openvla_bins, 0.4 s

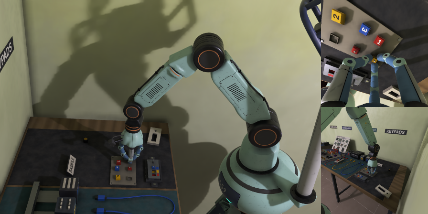R -124 209 1505, -11 83 55, -7 -56 83, 14, tips 0 -14 147, 14 7 147, -13 8 147. Base. Camera 1883, 11 -83 -55

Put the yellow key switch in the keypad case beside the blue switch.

128 128 128 128 128 128 38 128 124 129 134 131 129 123 131 128 128 128 128
